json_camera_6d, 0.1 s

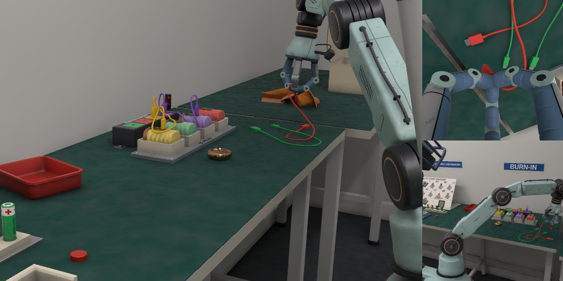R 230 -132 1620, -16 97 17, -97 -12 -23, 0, tips 0 -5 132, 7 3 133, -7 3 133. Base. Camera 381, 3 -97 -26
{"arm": {"position": [0.230, -0.132, 1.620], "rotation": [0.200, 0.198, -0.960, -0.967, -0.116, -0.225], "gripper": 0.000, "thumb": [0.000, -0.005, 0.132], "index": [0.007, 0.003, 0.133], "middle": [-0.007, 0.003, 0.133]}, "base": [0.000, 0.000, 0.000]}

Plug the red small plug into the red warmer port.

{"arm": {"position": [0.202, -0.136, 1.608], "rotation": [0.095, 0.188, -0.978, -0.960, -0.242, -0.140], "gripper": 0.021, "thumb": [0.000, 0.013, 0.115], "index": [-0.019, -0.010, 0.105], "middle": [0.018, -0.010, 0.106]}, "base": [0.000, 0.000, 0.000]}
